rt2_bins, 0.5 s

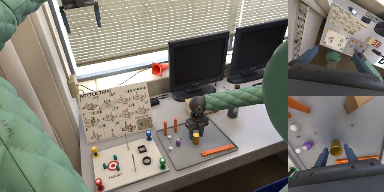R 678 -301 792, 0 0 -100, -14 -99 -1, 50. L 898 104 1414, 0 0 -100, 0 -100 0, 110. Base. Camera 67 251 1585, 77 -34 -54, -46 -88 -10

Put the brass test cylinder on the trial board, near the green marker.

0 128 128 123 128 128 130 203 128 128 128 128 128 128 0 128 128 128
